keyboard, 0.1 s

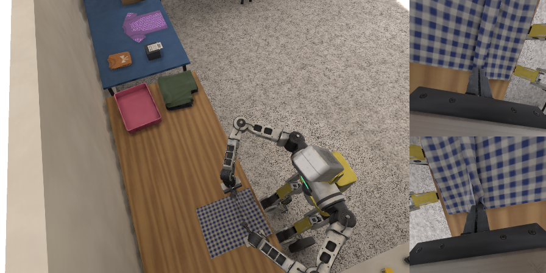R 92 1566 562, 24 96 -14, -92 17 -36, 2. L 182 1562 311, 8 96 25, 92 -17 36, 2. Base. Camera 2393, -5 85 52, 100 5 0

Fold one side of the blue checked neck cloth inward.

R> a2 f1 x2 L> a5 f1 s2 x2
